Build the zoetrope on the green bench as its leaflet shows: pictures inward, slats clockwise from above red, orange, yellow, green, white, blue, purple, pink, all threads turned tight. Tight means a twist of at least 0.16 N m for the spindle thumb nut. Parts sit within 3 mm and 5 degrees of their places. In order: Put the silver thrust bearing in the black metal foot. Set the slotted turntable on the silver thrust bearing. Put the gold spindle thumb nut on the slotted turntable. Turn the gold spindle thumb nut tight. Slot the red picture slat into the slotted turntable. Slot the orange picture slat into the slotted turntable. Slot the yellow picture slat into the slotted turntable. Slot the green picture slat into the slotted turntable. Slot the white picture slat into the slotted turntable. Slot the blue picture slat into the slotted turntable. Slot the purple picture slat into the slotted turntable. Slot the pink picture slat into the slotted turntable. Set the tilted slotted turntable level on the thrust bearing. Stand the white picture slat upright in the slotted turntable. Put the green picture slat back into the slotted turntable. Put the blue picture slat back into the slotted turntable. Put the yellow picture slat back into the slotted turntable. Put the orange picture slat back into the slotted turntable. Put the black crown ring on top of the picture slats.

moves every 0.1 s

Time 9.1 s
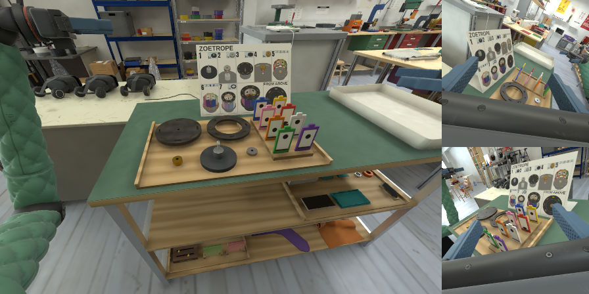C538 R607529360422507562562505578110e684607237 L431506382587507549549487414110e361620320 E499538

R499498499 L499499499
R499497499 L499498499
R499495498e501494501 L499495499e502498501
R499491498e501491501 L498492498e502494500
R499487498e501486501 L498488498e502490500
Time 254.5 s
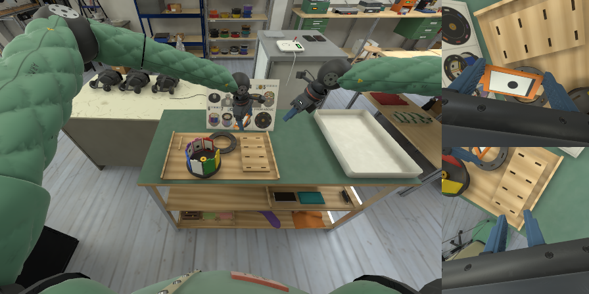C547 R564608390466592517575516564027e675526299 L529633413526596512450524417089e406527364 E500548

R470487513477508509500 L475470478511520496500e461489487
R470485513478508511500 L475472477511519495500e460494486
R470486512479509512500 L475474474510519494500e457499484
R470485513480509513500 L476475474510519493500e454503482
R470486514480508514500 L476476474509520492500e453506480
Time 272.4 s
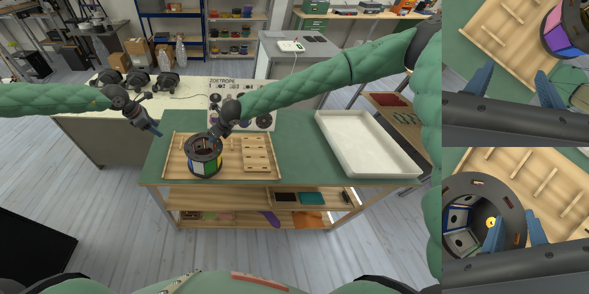C547 R491640390465589529564500576032e619529354 L431629393540589521547500412064e322537299 E500548

hold
hold
hold
hold
hold
R502499499
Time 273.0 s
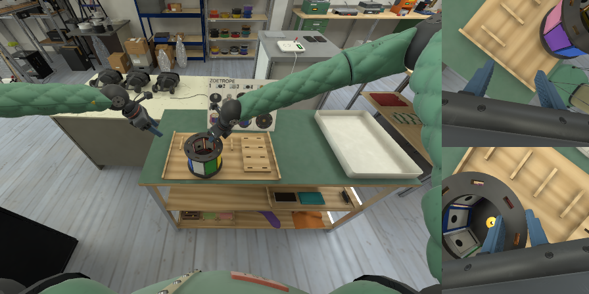C547 R491639391465589529564500576032e619529354 L431629393540589521547500412064e322537299 E500548

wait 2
R501499498
hold
R501500498
R501502498500501500500
R500504498
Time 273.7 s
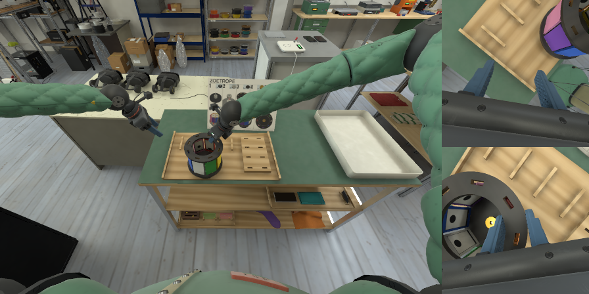C547 R491640390466589529565500576032e619529354 L431629393540589521547500412064e322537299 E500548

R500504498
R501504498
R502504498
R501504499
R501504499
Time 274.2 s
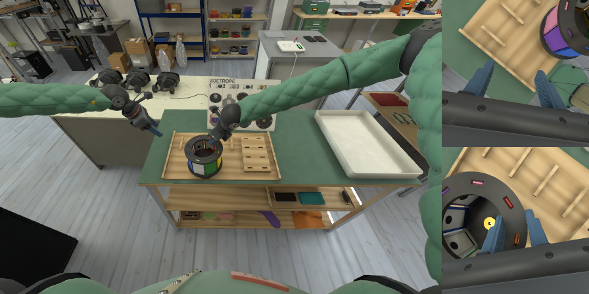C547 R491643390466589529565500576032e619532355 L431629393540589521547500412064e322537299 E500548

R501503498e495503503
Re493502503
hold
hold
R501499499500500500516
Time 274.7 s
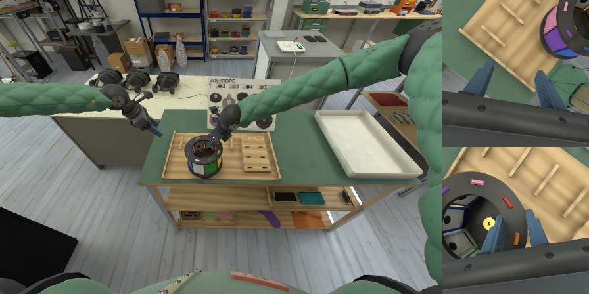C547 R491644390465589529565500576032e619532355 L431629393540589521547500412064e322537299 E500548

hold
hold
hold
R503495497
R506485494
R514475491500501500500e512485492
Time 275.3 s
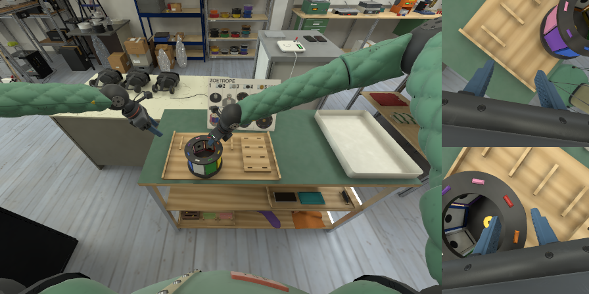C547 R492642389466589529565500576048e620531354 L431629393540589521547500412064e322537299 E500548

R525467489500504500500e520479486
R537466489500509500500e529479480
R548470491499514499500e535483476
R554476493499516499500e537489473
R553478495499516499500e534491473
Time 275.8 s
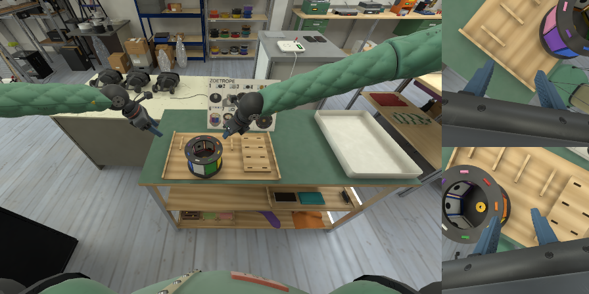C547 R511627386472590534578500563048e638521342 L431629393540589521547500412064e322537299 E500548

R546481496498514498500e529493476
R534485497499511499500e519495483
R522490497499507499500
R510495498
hold
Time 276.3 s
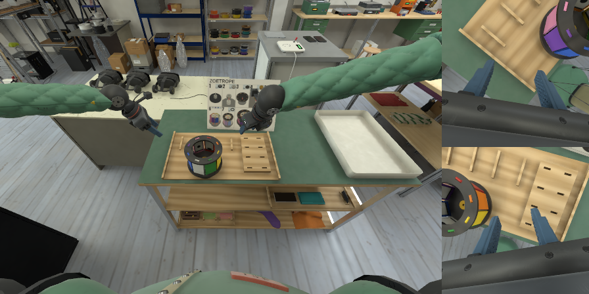C547 R526621385479591537587500549048e648518332 L430629393540589521547500412064e321537299 E500548

hold
hold
hold
hold
hold
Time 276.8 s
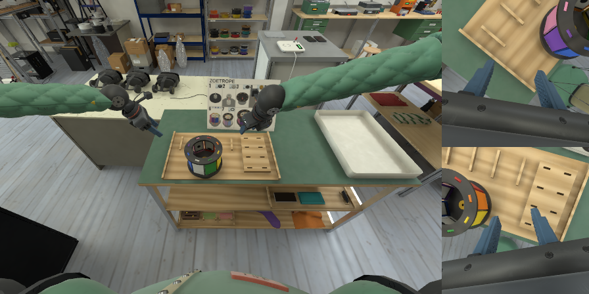C547 R526621385479591537587500549048e649518332 L430629393540589521547500412064e321537299 E500548

hold
hold
hold
hold
hold
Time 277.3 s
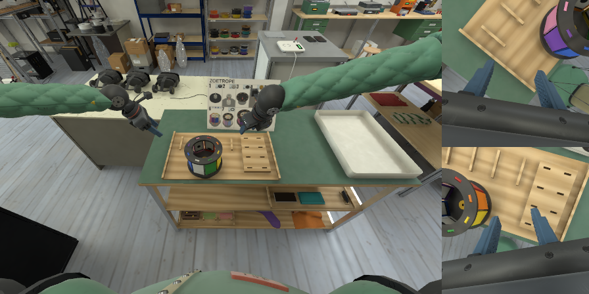C547 R526621385479591537587500549048e648518332 L430629393540589521547500412064e321537299 E500548

hold
hold
hold
hold
hold
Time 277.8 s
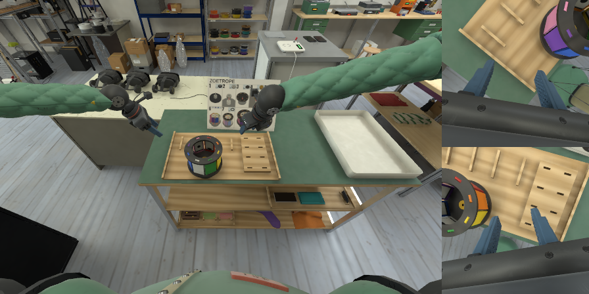C547 R526621385479591537587500549048e649518332 L430629393540589521547500412064e321537299 E500548

done
